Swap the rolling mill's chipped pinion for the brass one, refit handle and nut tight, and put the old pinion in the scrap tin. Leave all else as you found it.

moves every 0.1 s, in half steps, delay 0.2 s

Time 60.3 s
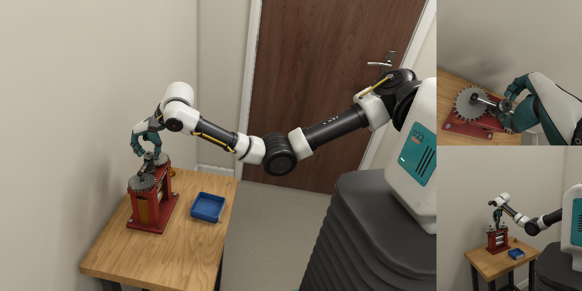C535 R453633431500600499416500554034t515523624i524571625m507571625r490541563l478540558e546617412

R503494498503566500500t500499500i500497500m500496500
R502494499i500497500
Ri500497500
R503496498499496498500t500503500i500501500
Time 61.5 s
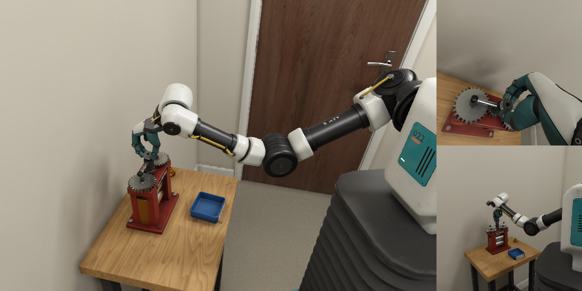C535 R453633431500600500401500514019t517529624i524563624m506562624r490540561l479539555e548620421

R502496499500388500500t499519494i498491498m500491497l500500498
R503496500498394501500t498517495i499492498m500492497r500501498l500501498
R503496500498410501500t499510497i499495498m500495498
R503496500498450501500t500503499i500499499m500499499r500500501l500500501
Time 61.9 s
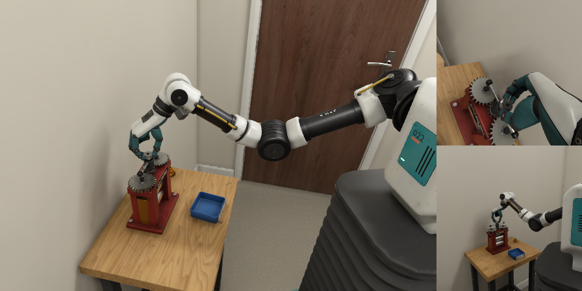C535 R453633431500600501416501446020t517529624i523564625m506563625r490540558l479540553e544611433

R503496500500494500500t500499500i500501500m500501500
R503496500500542500500t500497500i500503500m500503500
R503496500500574500500t499494500i500505500m500506500r500500501l500499501
R503496498500596500500i500506500m500506500r500500502l501499502
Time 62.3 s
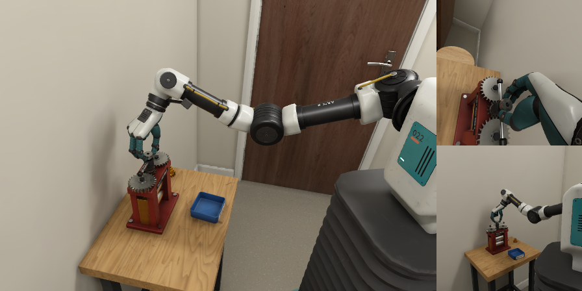C535 R453633431500600501432500427023t517527624i524566625m506565625r491540559l479540553e543609434

R502496496500606500500t499497500i500505500l501499503
R502498496500612500500t499499500i500501500r500500502l500500502
R502498496500614500500r500500502l500500502
R502496496500614500500l500500502
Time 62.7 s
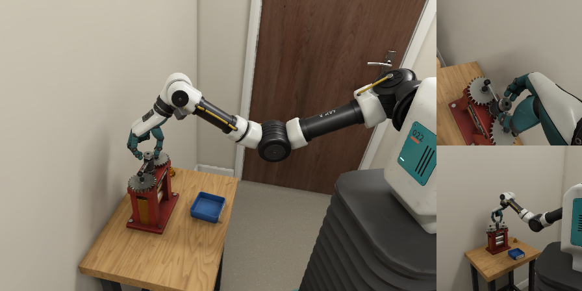C535 R453633431500600500401500488035t516522624i524573625m506571625r491540561l479539556e548620425

R502496496502614499500t499502501m500499501r499500504l500500503
R502496496502608499500t499504501i500497501m500496501
R502496496503604500500m500495500
R503494498504582499500t500506500i500496500m500494500r500500501
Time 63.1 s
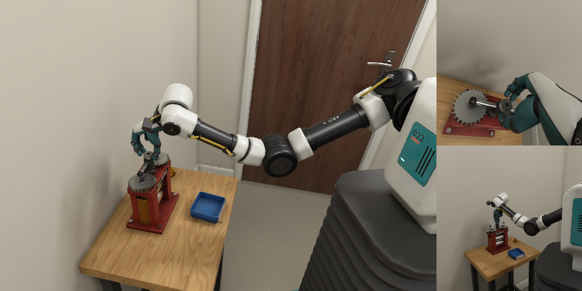C535 R453633431500600499423501564033t515523624i524571625m506570625r490540564l479539559e545615411

R503494498502542499500t500506500i500494500
Rt501509498i500496499m500497499r500500499l501500499
Rt502517495i499493498m500494497r500500497l501500497
R502496499500482500500
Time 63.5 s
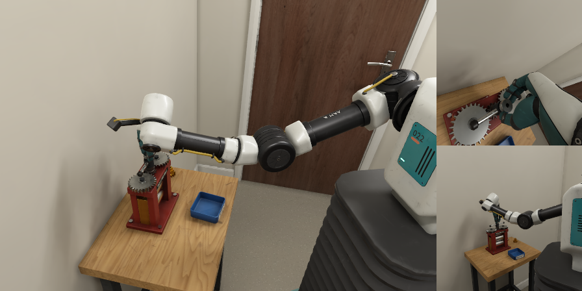C535 R453633431500600500460500592024t514526625i524565626m506564626r490540566l478539560e541607407

R500496500500446500500t502517495i499493498m500493497r500500497l501500497
R500496500500414500500t502517495m500492497r500500497l501501497
R501494502501396502500t502518495i499492498
R500494500501386502500r500500497l500500498
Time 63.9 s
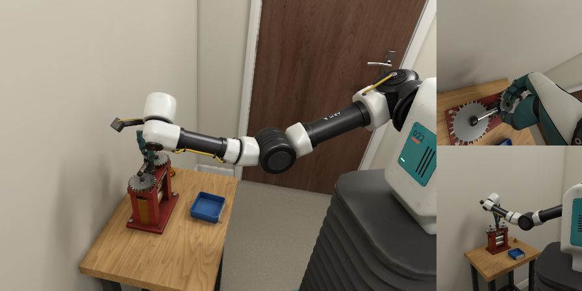C535 R453633431501600499439501580021t514528624i523564625m506563625r490540562l479539556e544614410

R502494499500384500500i499493498m500494498l500500498
R502494499500384500500t501517495r500501497l500500498
R502494499498384501500t501515495i499494498m500495498l500501498
R502494499498384501500t501514496
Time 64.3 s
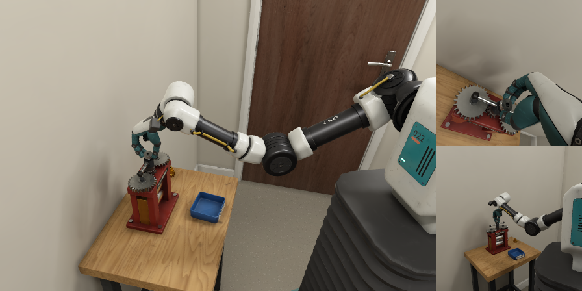C535 R453633431501600500400501503020t515528624i524564625m506563625r490540558l479540553e547619423

R503494498498390501500t500513496r500501499l500501499
R503494498498396501500t500515496m500494498l500501499
R503494498497428502500i499492498r500501499
Rt500516496m500493498r499501499
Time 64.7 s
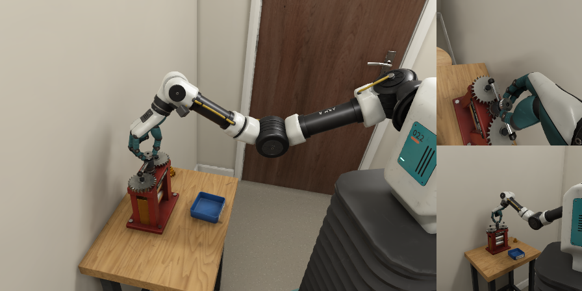C535 R453633431501600501421502439020t515529624i524565625m506563625r490541557l478541551e542608433

Rt501515496r499502499l500501500
hold
Rt501513496i499493498
R503494498t501512497m500494498
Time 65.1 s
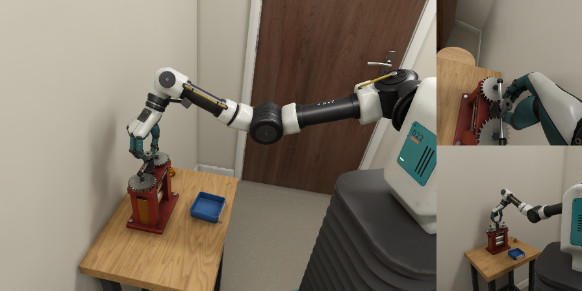C535 R453632431500600500437500423020t514529624i524565625m506564625r490543556l478542551e541605434

R503490498t501511497i499494498
R503486498
hold
Ri499494499
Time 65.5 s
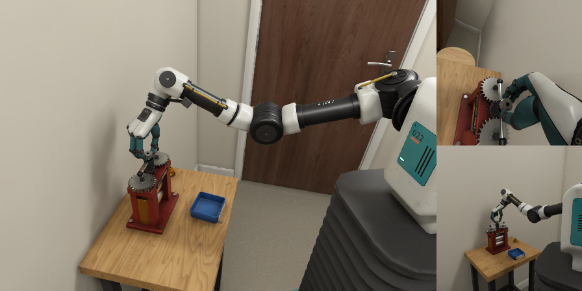C535 R453632431500600500437500423021t514529624i524565625m507564626r490543556l478542551e541604434

hold
hold
R503492498t502514496i499493498m499493497
R508486497t503519494i498491497m499490496
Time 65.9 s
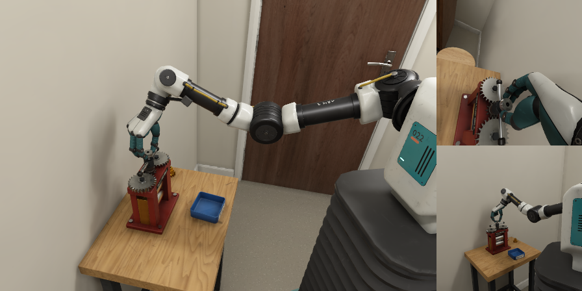C535 R453631431500600500437500423021t514529624i524565625m507564626r490543556l478542551e541604434

R525472487i498490497
R548466475t502520494m500490496
R570474464500504500500
R583488457500510500500
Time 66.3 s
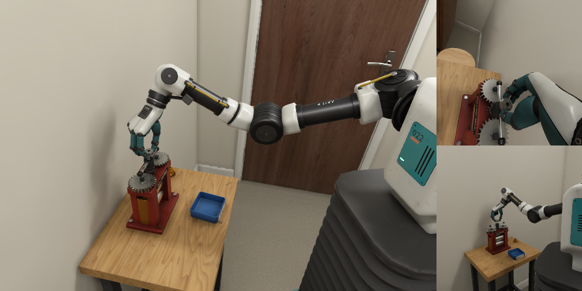C535 R458627428500600500437500423020t515529624i524565625m506563625r490543556l478542551e543609435

R588510451500512500500
R590532447499514498500
R578558448500514497500
R559582452500514497500
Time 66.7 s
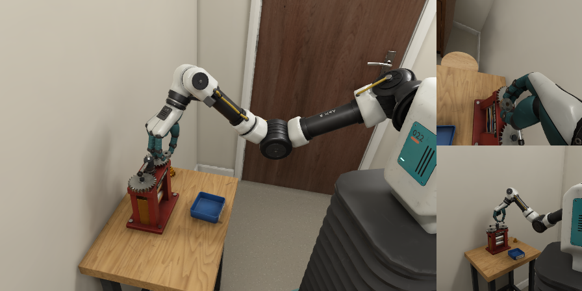C535 R475629419499600500431499428020t514529624i524565625m506563625r490543556l478542551e555626436

R541598461499514498500
R529606469500514500500
R520610476500514500500
R514612482500514500500
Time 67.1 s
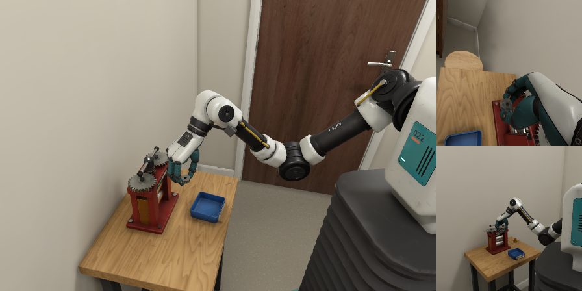C535 R484646412500600500424500435020t514529624i524565625m506563625r490543556l478542551e570640428

R509612489500514500500
R509612491500514500500
R505602494501510502500
R505588496
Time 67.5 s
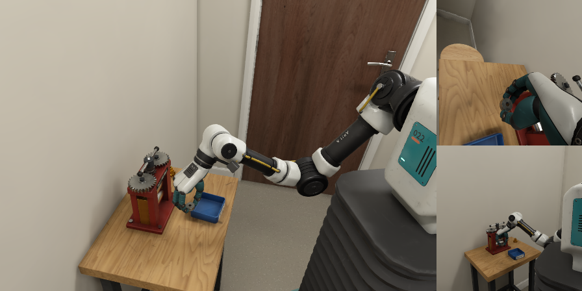C535 R486670409501600499418500443020t514529624i524565625m506563625r490543556l478542551e581647423

R502562499
R502542499500500500500
R502526499
R503518498
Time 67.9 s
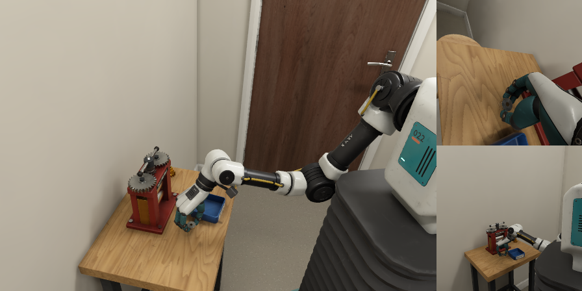C535 R487687409500600500416500445020t514529624i524565625m506563625r490543556l478542551e584648422

R503508498
hold
R502498499
hold
